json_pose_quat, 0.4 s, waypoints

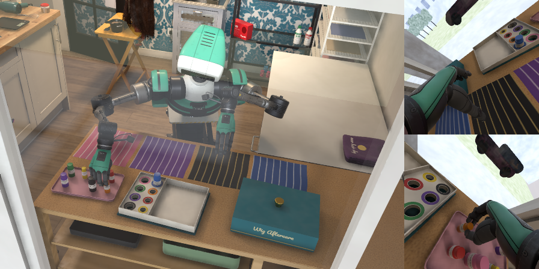R 662 -460 865, 0 -1 -100, 96 -29 0, 15, tips 15 28 124, 24 59 125, 6 58 126, -10 40 66, -21 39 59. L 585 22 976, 0 0 -100, -96 29 0, 96, tips 15 12 123, 21 -106 124, 4 -106 125, -13 -107 122, -28 -104 102. Base. Camera 1880 -330 1993, -79 17 -59, 16 99 7
{"right": {"position": [0.662, -0.460, 0.865], "rotation": [0.004, 0.805, 0.594, -0.001], "gripper": 0.015, "thumb": [0.015, 0.028, 0.124], "index": [0.024, 0.059, 0.125], "middle": [0.006, 0.058, 0.126], "ring": [-0.010, 0.040, 0.066], "little": [-0.021, 0.039, 0.059]}, "left": {"position": [0.585, 0.022, 0.976], "rotation": [0.001, -0.594, 0.804, 0.001], "gripper": 0.096, "thumb": [0.015, 0.012, 0.123], "index": [0.021, -0.106, 0.124], "middle": [0.004, -0.106, 0.125], "ring": [-0.013, -0.107, 0.122], "little": [-0.028, -0.104, 0.102]}, "base": [0.000, 0.000, 0.000]}

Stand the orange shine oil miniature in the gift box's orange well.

{"right": {"gripper": 0.000, "thumb": [0.016, 0.041, 0.122], "index": [0.023, 0.053, 0.124], "middle": [0.006, 0.054, 0.124], "ring": [-0.010, 0.040, 0.063], "little": [-0.020, 0.039, 0.056]}}
